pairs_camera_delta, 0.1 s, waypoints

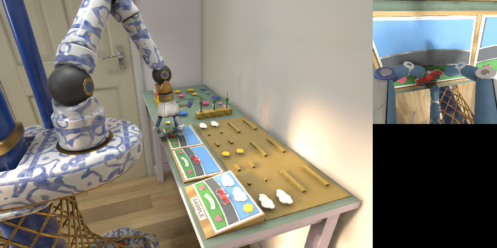R -55 47 940, 16 94 31, -29 35 -89, 40, tips 0 -28 133, 24 14 133, -24 14 133. Base. Camera 470, -3 -90 -44

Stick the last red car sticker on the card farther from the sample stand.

position x=+2 y=+6 z=+1 rotation rx=+0.4 ry=-0.3 rz=+0.5 thumb thumb_x=+0 thumb_y=+0 thumb_z=+0 index index_x=+0 index_y=+0 index_z=+0 middle middle_x=+0 middle_y=+0 middle_z=+0 | base forward=+0 left=+0 turn_left=+0.0
